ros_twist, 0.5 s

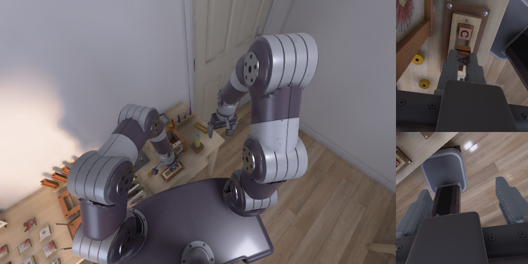R 347 -227 300, 0 0 -100, 0 -100 0, 94. L 334 39 69, 0 0 -100, -91 -42 0, 16. Base. Camera 9 -20 905, 51 -15 -85, -28 -96 0

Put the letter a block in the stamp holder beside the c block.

right_twist: {linear: {x: 0.000, y: 0.000, z: 0.000}, angular: {x: 0.00, y: 0.00, z: 0.00}}
right_gripper: {position: 0.094}
left_twist: {linear: {x: 0.001, y: 0.002, z: -0.016}, angular: {x: 0.00, y: 0.00, z: 0.00}}
left_gripper: {position: 0.006}
cmd_vel: {linear: {x: 0.000, y: 0.000}, angular: {z: 0.000}}
